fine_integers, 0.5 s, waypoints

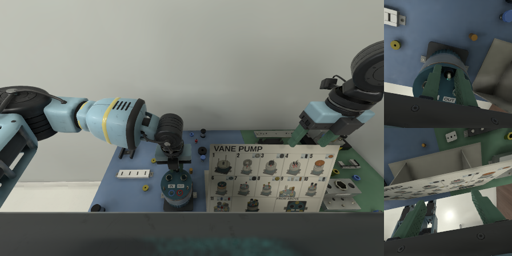R 333 -325 320, -1 0 -100, 1 -100 0, 76. L 343 58 147, 0 0 -100, 3 -100 0, 23. Base. Head 0 46. Camera 93 0 622, 70 0 -72, 0 -100 0
33300,-32484,31978,-31371,-84,82,7596,34304,5824,14670,31376,480,-37,2335,0,0,0,0,8003

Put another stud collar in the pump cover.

33297,-32499,31978,-31368,-81,80,7596,33927,9115,19324,31374,474,-33,2335,-6,-24,-4,0,7998
